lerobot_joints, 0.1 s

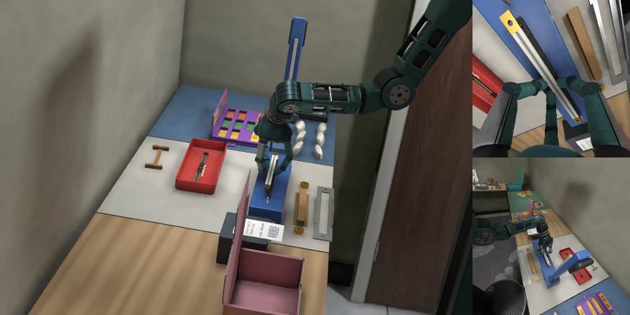R joints -18 17 73 -39 -83 -101, 482 61 102, -4 -1 -100, -52 86 1, 16, tips 0 -15 151, 17 10 153, -12 7 151. Torso joints 833. Base. Camera 356 1818 938, 11 -90 -42, -98 -17 11
{"j1.pos": -18.3, "j2.pos": 16.8, "j3.pos": 72.7, "j4.pos": -39.1, "j5.pos": -83.1, "j6.pos": -100.8, "grip.pos": 11, "thumb_x.pos": 0.0, "thumb_y.pos": -15.2, "thumb_z.pos": 151.3, "index_x.pos": 16.8, "index_y.pos": 9.7, "index_z.pos": 152.6, "middle_x.pos": -12.3, "middle_y.pos": 7.1, "middle_z.pos": 151.2, "t1.pos": 832.8, "forward.pos": 0.0, "left.pos": 0.0, "turn_left.pos": 0.0}

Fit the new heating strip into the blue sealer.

{"j1.pos": -18.9, "j2.pos": 16.2, "j3.pos": 73.6, "j4.pos": -39.1, "j5.pos": -83.6, "j6.pos": -100.5, "grip.pos": 1, "thumb_x.pos": 0.0, "thumb_y.pos": -12.7, "thumb_z.pos": 150.3, "index_x.pos": 9.2, "index_y.pos": 4.9, "index_z.pos": 149.2, "middle_x.pos": -7.8, "middle_y.pos": 4.6, "middle_z.pos": 149.2, "t1.pos": 832.8, "forward.pos": -0.1, "left.pos": 0.0, "turn_left.pos": 0.0}
